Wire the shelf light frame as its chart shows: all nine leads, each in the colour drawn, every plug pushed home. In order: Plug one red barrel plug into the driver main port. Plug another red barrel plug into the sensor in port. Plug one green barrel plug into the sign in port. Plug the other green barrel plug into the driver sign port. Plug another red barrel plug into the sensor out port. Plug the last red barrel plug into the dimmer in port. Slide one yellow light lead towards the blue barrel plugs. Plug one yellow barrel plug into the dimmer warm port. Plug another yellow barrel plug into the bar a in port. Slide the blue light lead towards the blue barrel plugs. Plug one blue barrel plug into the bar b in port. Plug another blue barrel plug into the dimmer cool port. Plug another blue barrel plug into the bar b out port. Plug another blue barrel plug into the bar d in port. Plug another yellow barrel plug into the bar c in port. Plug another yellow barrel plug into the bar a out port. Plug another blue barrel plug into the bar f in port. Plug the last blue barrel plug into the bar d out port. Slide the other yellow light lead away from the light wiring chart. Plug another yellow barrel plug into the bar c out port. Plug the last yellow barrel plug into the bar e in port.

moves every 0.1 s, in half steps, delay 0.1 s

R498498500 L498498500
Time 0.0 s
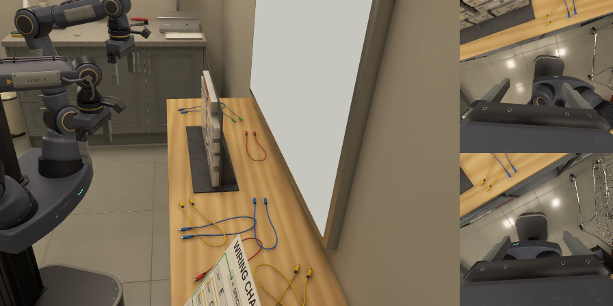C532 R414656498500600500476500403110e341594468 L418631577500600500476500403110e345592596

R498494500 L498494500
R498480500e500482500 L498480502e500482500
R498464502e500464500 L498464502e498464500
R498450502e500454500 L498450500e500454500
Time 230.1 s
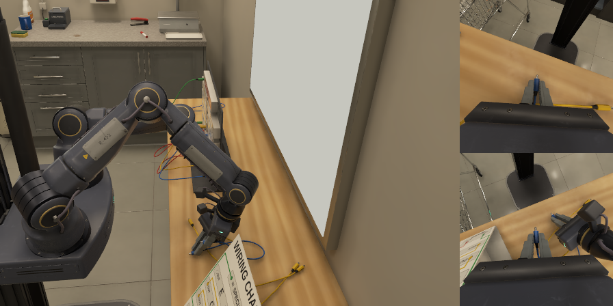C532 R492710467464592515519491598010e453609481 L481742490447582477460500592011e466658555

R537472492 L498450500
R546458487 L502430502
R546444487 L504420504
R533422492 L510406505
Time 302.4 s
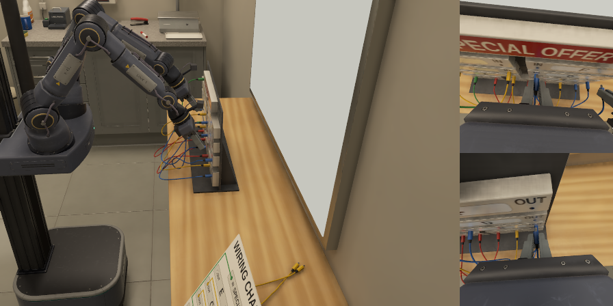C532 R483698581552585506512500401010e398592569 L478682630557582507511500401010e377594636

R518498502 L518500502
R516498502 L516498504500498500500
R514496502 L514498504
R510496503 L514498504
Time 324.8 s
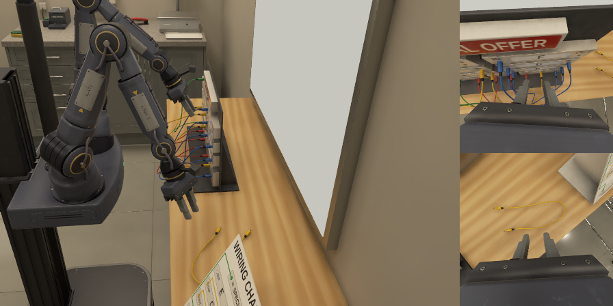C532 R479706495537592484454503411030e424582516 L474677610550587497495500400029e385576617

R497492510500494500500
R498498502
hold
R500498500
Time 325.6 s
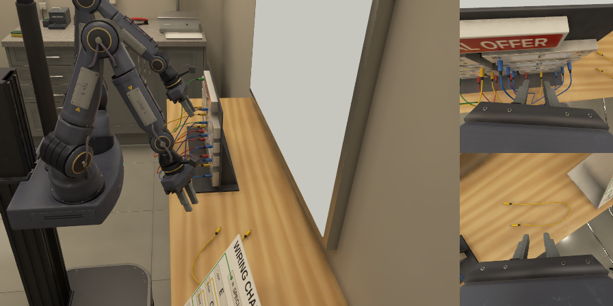C532 R479703498538591486460503408030e421581514 L473678609550587497495500400029e385576615

B495459500
B494450500
B493443499
B492437499
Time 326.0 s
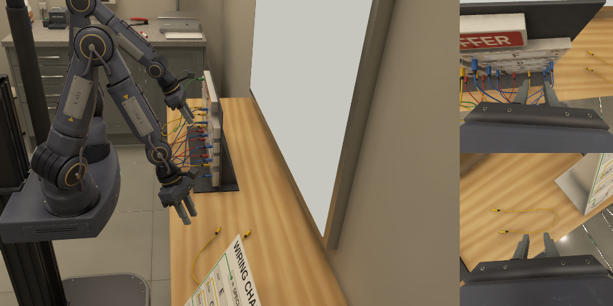C532 R479703480538591486460503408030e421581497 L473678592550587498495500400029e385576598

L498498498 B492433500
B492434500
B492433500
B492434500
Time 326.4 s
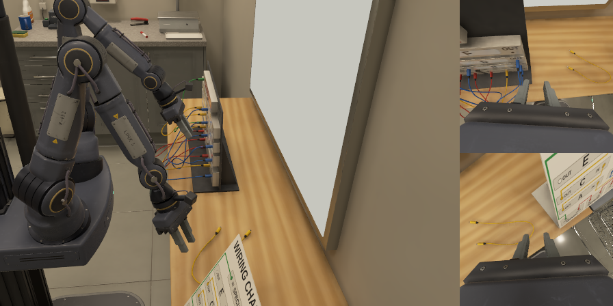C532 R479703452538591486460503409030e421581469 L474678563550587498495500400029e385576570

B493437500
B493445499
B494452499
B495462500
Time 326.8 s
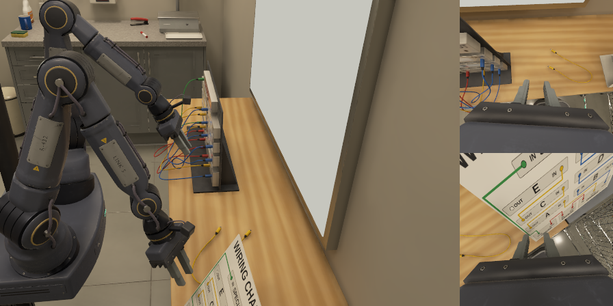C532 R479704425538591486460503409030e421581442 L474678536550587498495500400029e385576544

B497470500
B498481500
hold
hold
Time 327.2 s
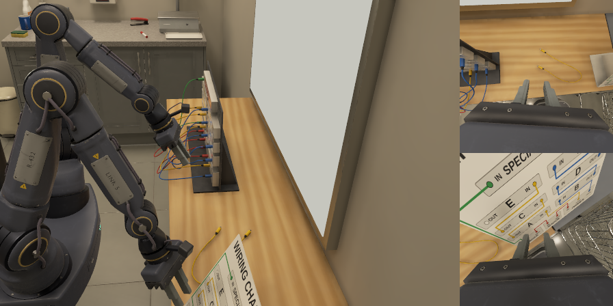C532 R479704412538591486460503409030e421581429 L474677523550587498495500400029e385576530

hold
hold
hold
hold
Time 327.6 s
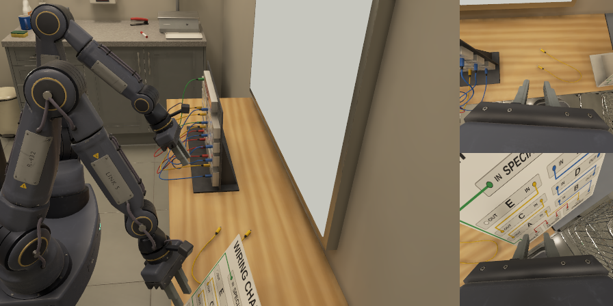C532 R479703412538591486460503409030e421581429 L474678523550587498495500400029e385576530

hold
hold
R499492524500492498500
R503482551501482494500
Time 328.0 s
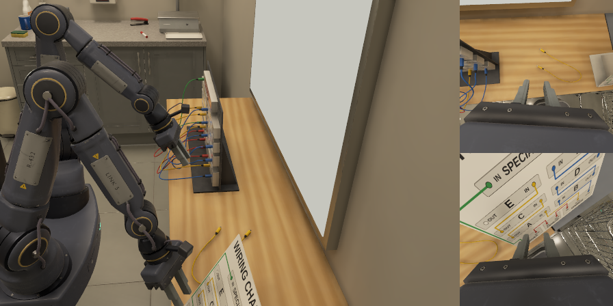C532 R479703412538591486460503408030e421581429 L474678523550587498495500400029e385576530

R511476586501468490500
R522476607501456490500
R539482621503448490500
R551488622505446492500
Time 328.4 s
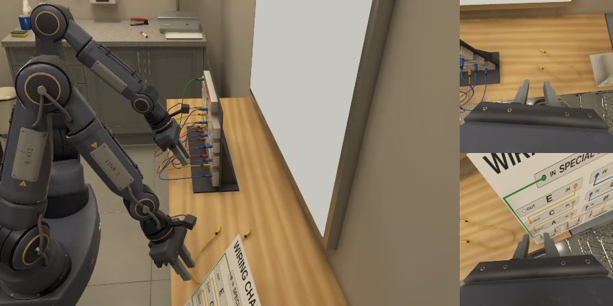C532 R483699432546589498486505401030e416579432 L474678523550587498495500400029e385576530

R559496619505446494500
R566500616505444494500 L500502498500498500500
R572504615506444497500 L510518497500488498500
R575506609506446497500 L523538496501476494500
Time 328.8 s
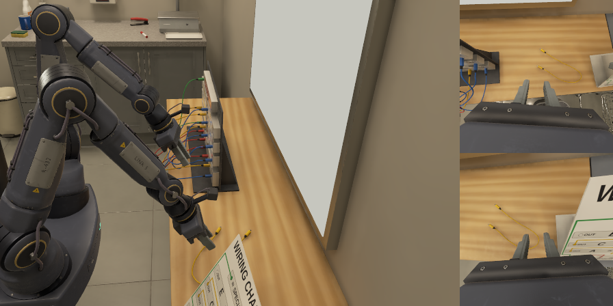C532 R496699458546587519526508404030e426583428 L474678523550587498497500400029e386576530

R575506603506446497500 L535562492501460494500
R570506598506448499500 L540578486501450494500
R570508594506448499500 L541586478503444494500
R572512594504446498500 L541590476503442494500
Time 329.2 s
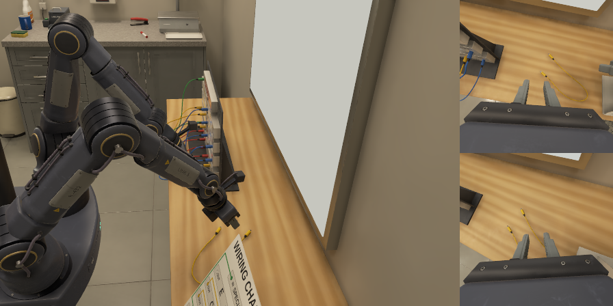C532 R511700480535585538560511421030e447595418 L482693521551585514527500404029e404578507

R573516582504442498500 L541592472503438494500
R573520568504440500500 L539596470502436496500
R568528538504440500500 L538594468502436496500e549644363
R556536506504442498500 L538592470502440498500e540646396
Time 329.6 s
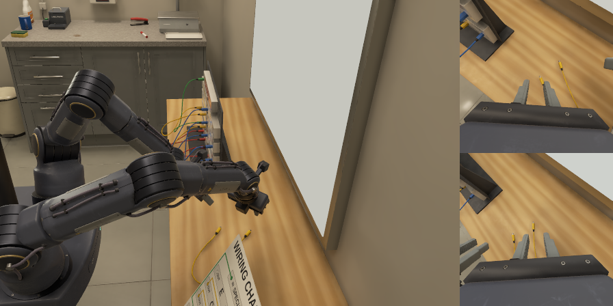C532 R526704497516584551588512454030e466620414 L491713515541583538567500426029e422600470

R540534482502452498500 L529576475500450498500
R523528474502466498500 L518554482500464498500
R508514483500482498500 L507526491500482498500
R501506492 L500510496500494500500
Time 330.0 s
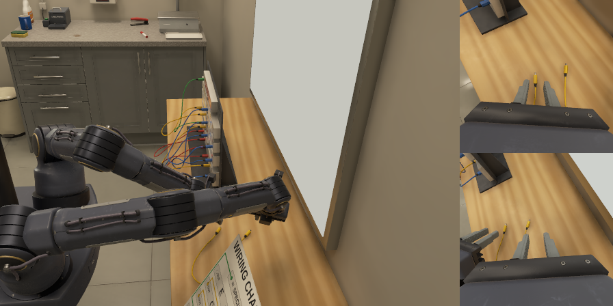C532 R534711494499583555598512483030e474641415 L497727510528582551588500452029e428626453

R500498500500498500500
hold
hold
hold
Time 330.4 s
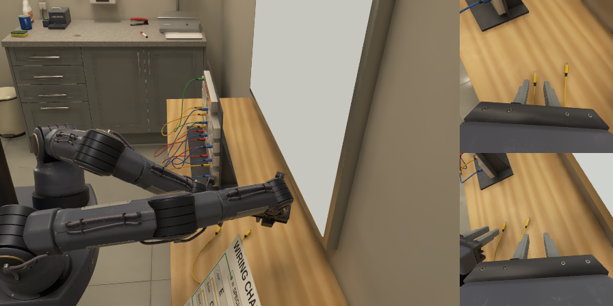C532 R535711493498583555598512485030e474643416 L497728510527582551588500453029e429628452

L501514508500498500500
L504530517500496500500
L506542521500494500500
L506544521500494500500
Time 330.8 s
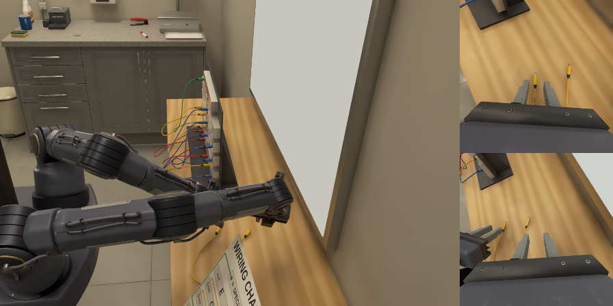C532 R535711493498583555598512485030e474643416 L498732512526582551589500454029e431631453

L504538517500494500500
L502530514
L503522508
L501520506498500500470
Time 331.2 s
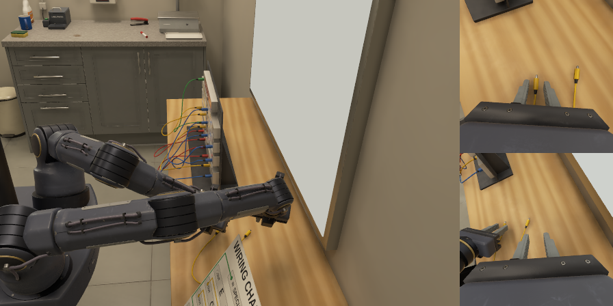C532 R535711493498583555598512485030e474643416 L500740515524582552591501458029e436638454

L500510504
L498502502500500498500
hold
hold
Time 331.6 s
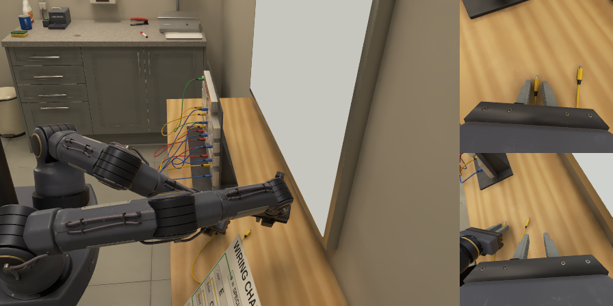C532 R535711493498583555598512485030e474643416 L500742516524582552591500458016e437640455

hold
L498496502
L498480500500502500500
L494462499500506500500
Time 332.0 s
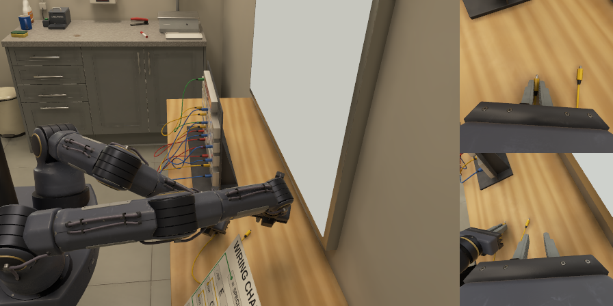C532 R535711493498583555598512485030e474643416 L500742516524582552591500458010e437640455

R496498502 L490450499500508498500
R496500504500502498500 L486446500500510496500
R489508511500508496500 L482444500499514490500
R480520520499516494500 L476446497496518485500
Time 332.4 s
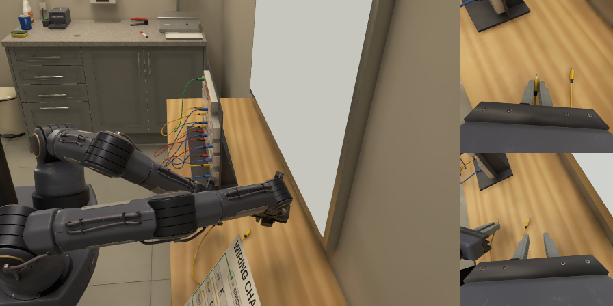C532 R534712494500583555598511483030e474643416 L498731516530581550587498452010e433631455

R468536535499528492500 L466450496492522477500
R459548546499538488500 L458456497489526469500
R452554549499542488500 L454460497486528466500
R457548544499538488500 L456466497485524468500
